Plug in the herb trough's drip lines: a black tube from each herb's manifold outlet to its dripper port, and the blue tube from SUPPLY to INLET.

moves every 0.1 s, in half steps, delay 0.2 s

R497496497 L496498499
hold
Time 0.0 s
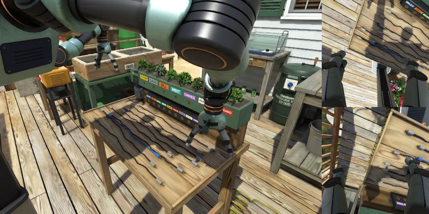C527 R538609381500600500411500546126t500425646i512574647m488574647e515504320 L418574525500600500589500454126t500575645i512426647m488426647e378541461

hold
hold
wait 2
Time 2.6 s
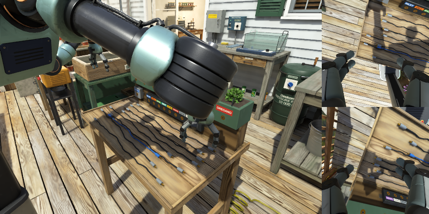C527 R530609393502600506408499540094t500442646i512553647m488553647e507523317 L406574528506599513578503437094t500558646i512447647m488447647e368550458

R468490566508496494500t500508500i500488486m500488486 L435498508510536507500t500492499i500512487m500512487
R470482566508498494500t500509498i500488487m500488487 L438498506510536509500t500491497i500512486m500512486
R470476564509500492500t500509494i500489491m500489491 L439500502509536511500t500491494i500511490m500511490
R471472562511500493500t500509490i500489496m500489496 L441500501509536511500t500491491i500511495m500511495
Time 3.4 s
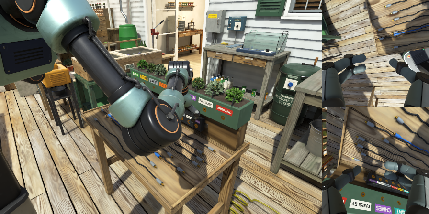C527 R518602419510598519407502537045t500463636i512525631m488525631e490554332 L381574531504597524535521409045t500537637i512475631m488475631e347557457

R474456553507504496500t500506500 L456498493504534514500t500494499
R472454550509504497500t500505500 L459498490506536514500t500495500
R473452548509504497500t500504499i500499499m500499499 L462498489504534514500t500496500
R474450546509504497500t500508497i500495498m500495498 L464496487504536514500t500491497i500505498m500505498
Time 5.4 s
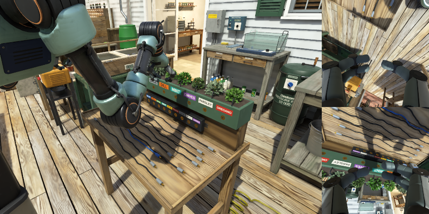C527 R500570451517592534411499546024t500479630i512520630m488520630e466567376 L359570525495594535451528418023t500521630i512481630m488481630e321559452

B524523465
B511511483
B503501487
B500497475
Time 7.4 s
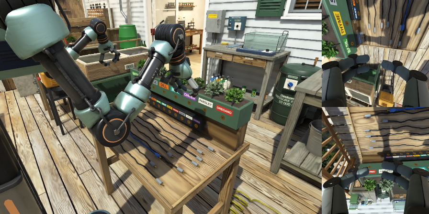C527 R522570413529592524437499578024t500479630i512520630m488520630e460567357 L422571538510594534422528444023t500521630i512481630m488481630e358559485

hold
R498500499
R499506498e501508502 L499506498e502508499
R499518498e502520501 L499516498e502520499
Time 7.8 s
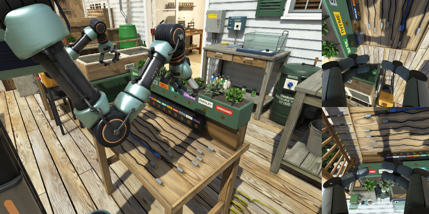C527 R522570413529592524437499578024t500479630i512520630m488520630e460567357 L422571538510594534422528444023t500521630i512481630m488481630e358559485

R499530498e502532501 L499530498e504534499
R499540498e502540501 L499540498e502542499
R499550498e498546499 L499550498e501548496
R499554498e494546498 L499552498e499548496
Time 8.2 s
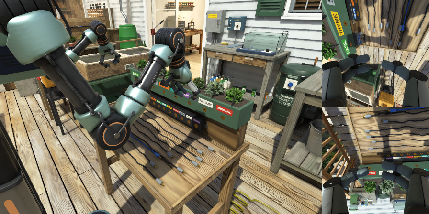C527 R522574413529592524437499578024t500479630i512520630m488520630e460571357 L422574538510594534422528444023t500521630i512481630m488481630e358563485

R499550498e496546499 L499550498e501548496
R499542498e501544502 L498542499e502544499
R501540498e501544502 L498540499e502544501
R500538500e503542503 L498538499e504542501
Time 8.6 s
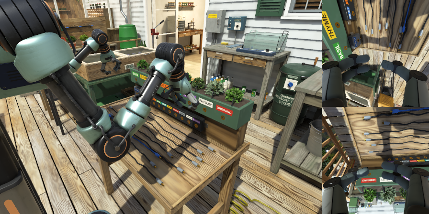C527 R522586413529592524437499578024t500479630i512520630m488520630e459583356 L422587537510594534422528444023t500521630i512481630m488481630e358575484

R498540499e501544502 L499542498e504544499
R499542498e499544502 L499542498e502544499
R499540498e502542501 L499538498e504542501
R499542498e502544501 L499540498e504544501
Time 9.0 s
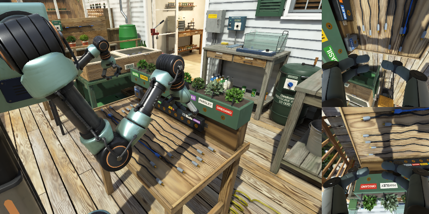C527 R522594413529592524437499578024t500479630i512520630m488520630e459589356 L422594538510594534422528444023t500521630i512481630m488481630e358582484

R499540498e501544502 L499540498e504544501
R499544498e499544502 L499544498e502546499
R499544498e501544502 L498544499e502544499
R498542499e501544502 L498542499e502544501
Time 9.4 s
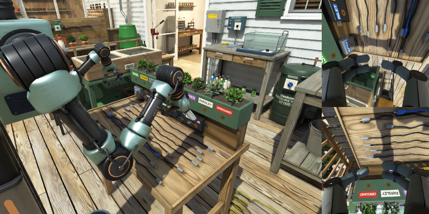C527 R522603413529592524437499578024t500479630i512520630m488520630e459598356 L422603537510594534422528444023t500521630i512481630m488481630e358591484

R498542499e501544502 L498540499e504544501
R499542498e501544502 L499540498e504544499
R499538498e504542501 L499538498e504544499
R501532498e507540504 L499532498e505542504
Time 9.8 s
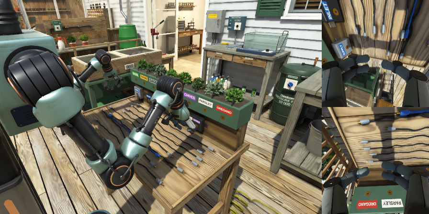C527 R522612413529592524437499578024t500479630i512520630m488520630e459608356 L422612538510594534422528444023t500521630i512481630m488481630e358600485

R501522498e508532507 L499522498e507532504
R499510498
hold
hold
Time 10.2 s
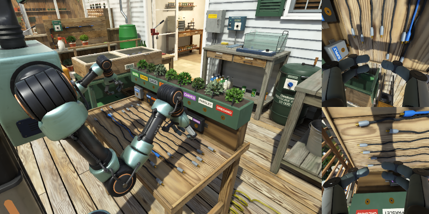C527 R522619413529592524437499578024t500479630i512520630m488520630e460616357 L422619537510594534422528444023t500521630i512481630m488481630e358608485

L499502498
hold
R500500500
R502502501500504500500 L502500501
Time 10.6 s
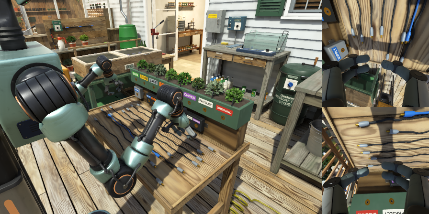C527 R522619413530592524437499578024t500479630i512520630m488520630e460616357 L422620537510594534422528444023t500521630i512481630m488481630e359608485

R503502503502510501500 L503502503
R507506506501520502500 L508506507498500501500
R510510509501530504500 L516512511497498503500
R514514510501536504500 L519514512496498505500
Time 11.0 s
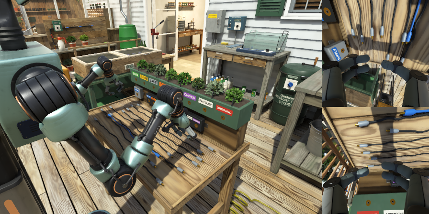C527 R522620413530592524440499580024t500479630i512520630m488520630e459616358 L423620538510594534422528444023t500521630i512481630m488481630e359608485

R515514513503538505500 L521516513496498505500
R515514513503538505500 L521514513496498505500
R516514511503538505500 L519514512496498505500
R516514511503538505500 L521514513496498505500
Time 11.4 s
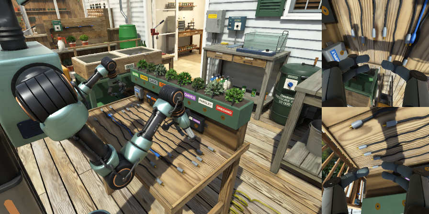C527 R525623416532593516463496593024t500479630i512520630m488520630e457615366 L427624541506595531422524442023t500521630i512481630m488481630e368608484

R516514511503538505500 L521514515496498505500
R513512512501538504500 L521514513496498505500
R515512513501538504500 L521514513497500503500
R515514513503538505500 L521516513497498503500
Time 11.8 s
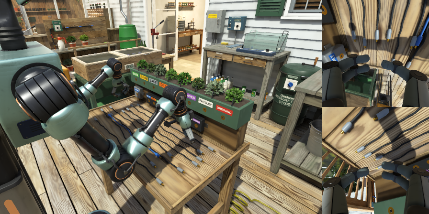C527 R528626418531594510486494599024t500479630i512520630m488520630e458614371 L431627544502596528422519441023t500521630i512481630m488481630e374607484

R516514511503536503500 L519514514496498505500
R514514510503536505500 L519514512496498505500
R516512511503538505500 L521514513497500503500
R516512511503538505500 L521514513497498503500
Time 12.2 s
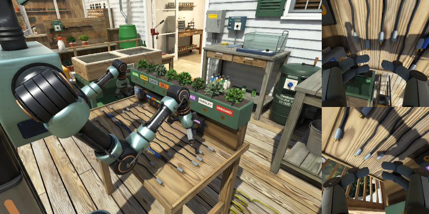C527 R532629421530595503513493599024t500479630i512520630m488520630e459612376 L435630547499597525422515439023t500521630i512481630m488481630e380605484

R516512511503538505500 L519514514496498505500
R516514511501538504500 L521514513494498505500
R516514511501538504500 L521514513494498505500
R515514513503538505500 L519516512
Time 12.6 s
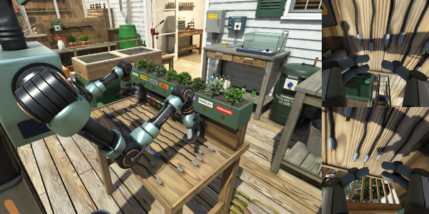C527 R535632423526597496543492590024t500479630i512520630m488520630e464607380 L440634550495597522422510438023t500521630i512481630m488481630e388600486

R516512511503538505500 L514518510499500504500
R514518508503534505500 L506520508499500502500
R515524507503530503500 L503522505
R512528502502520501500 L499520504
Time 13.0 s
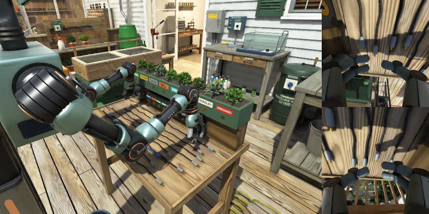C527 R539636426520597490566494575024t500479630i512520630m488520630e469603384 L444638553492598519422506437023t500521630i512481630m488481630e392597488

R509528498502512501500 L498514501
R505518497 L496506499
hold
R499500498 L499498498
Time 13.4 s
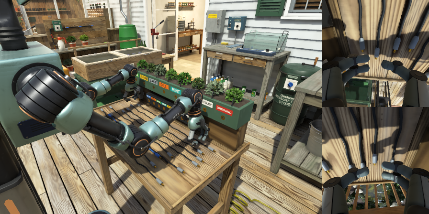C527 R541642427517598489575494566024t500479630i512520630m488520630e471602383 L444642554492598519422506437023t500521630i512481630m488481630e392597487

hold
hold
hold
L499496498
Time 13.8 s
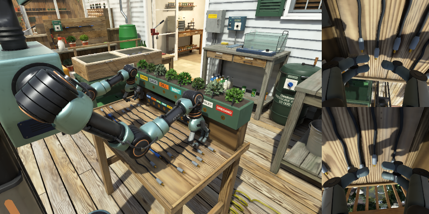C527 R541642427518598489575494566024t500479630i512520630m488520630e471602383 L444642554492598519422506437023t500521630i512481630m488481630e392597487

R497496497 L497494497
hold
hold
L499498498
hold
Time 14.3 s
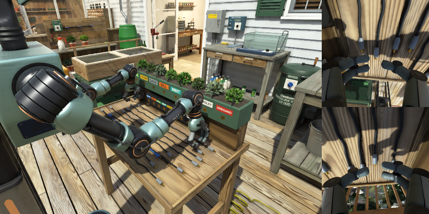C527 R541642427518598489575494566024t500479630i512520630m488520630e471602383 L444642554492598519422506437023t500521630i512481630m488481630e392597487

R500506500500502500500 L499508498
R502528501500508500500 L499530498500502500500
R502550501500512500500 L498550499500504500500
R502556501500510500500 L498556499500504500500
R500548500 L498548499
R498532499 L499532498
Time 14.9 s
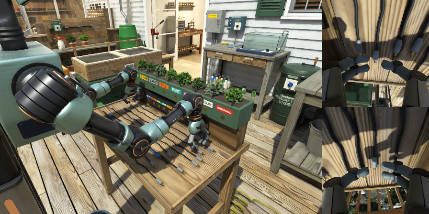C527 R541647427517598488578494562024t500479630i512520630m488520630e471602383 L444647554492598519422506438023t500521630i512481630m488481630e392598487

R497518497 L499516498
L497512495
R500504500 Li500499501
hold
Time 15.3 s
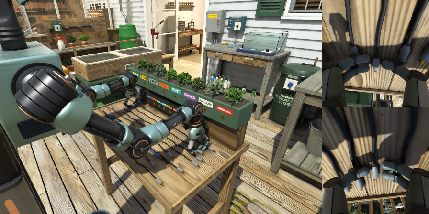C527 R541655427517598488579494561024t500479629i512520630m488520630e471602383 L444654554493598520421507439023t500521630i512480630m488481630e391599486

R500502500 L497510497
hold
Li500500502
L495502496
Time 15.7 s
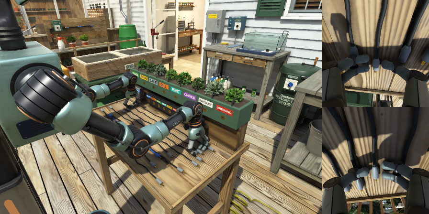C527 R542655427516598488579494561024t500479629i512520630m488520630e471602383 L444654554494598520421508439024t500521630i512480630m488481630e391599486

L495490496i500501502
L496486501
L494486507
L488492511i500500499
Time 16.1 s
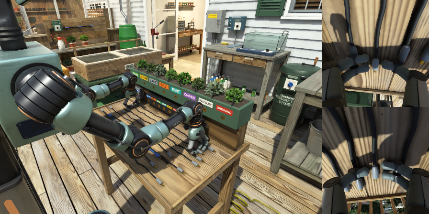C527 R542655427516598488579495561024t500479630i512520630m488520630e471602383 L444654554493598519421507439024t500521630i512480632m488481630e391599486

L485500514
L483502509
L482500497
L481500486
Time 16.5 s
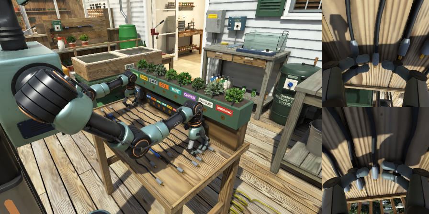C527 R542655427516598488579494561024t500478630i512520630m488520630e471602383 L442653556492598519421506439024t500521630i512480631m488481630e391598488

Rt500501500 L482498482
L493500483
L510502486
L519508487
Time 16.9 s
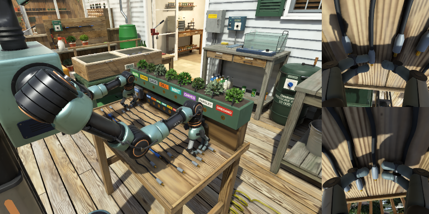C527 R542655427516598488579494561024t500479630i512520630m488520630e471602383 L438653555492598519421506439024t500521630i512480631m488481630e387601487

L518512489
L511510493
hold
L501502496
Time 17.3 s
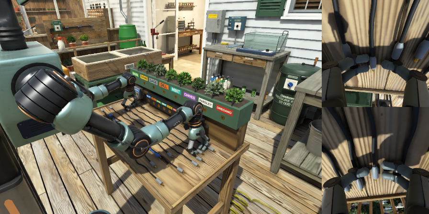C527 R542655427516598488579495561024t500479629i512520630m488520630e471602383 L441655552492598519421506439024t500521630i512480630m488481630e389601485

hold
hold
hold
Rt500503500i500498500m500498500 Lt500498500i500502501m500502500
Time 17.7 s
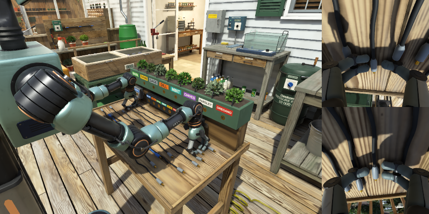C527 R542655427516598488579494561024t500479629i512520630m488520630e471602383 L441655552492598519421506439023t500521629i512480630m488481630e389601485

Rt500505500i500495500m500495500 Lt500495500i500504500m500505500
hold
Ri500495500m500495500 Lt500496500i500505500m500505500
Rt500504500i500495500m500495500 Lt500497500i500504501m500505500
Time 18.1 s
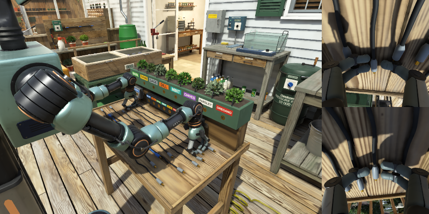C527 R541655427516598488579495561019t500481630i512517630m488517630e471602383 L442655552493598519421506439018t500518629i512482630m488483630e389601485

Ri500495500m500495500 Lt500497500i500504501m500505500
Rt500504500i500495500m500495500 Lt500497500i500504501m500505500
Rt500504500i500495500m500495500 Lt500496500i500504501m500499500
Rt500505499i500495500m500500501 Lt500502500i500504501m500499500
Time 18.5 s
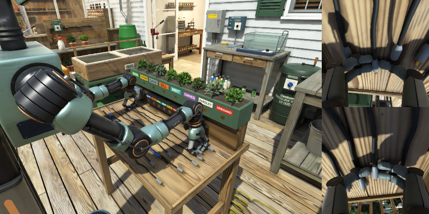C527 R541655427516598488579495561010t500484630i512511630m488511630e471602383 L442655552493598519421506439009t500514630i512487630m488489631e389601485

Rt500500499i500495500m500501500 Lt500498498i500502499m500503499
Rt500508495i500494497m500493496 Lt500488492i500509495m500512494
Rt500517489i500487492m500485491 Lt500479485i500515490m500518489
Rt500524482i500482486m500479486 Lt500477482i500518488m500520487
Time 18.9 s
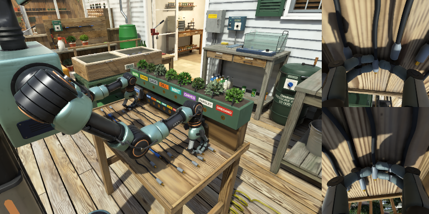C527 R542655427517598488579494561008t500485629i512508631m488511631e471602383 L442655552493598519421506439007t500514629i512490630m488489630e389601485

Ri500481487
Rt500524482 Lm500521487
Rm500479486 Lt500478483i500518489
hold
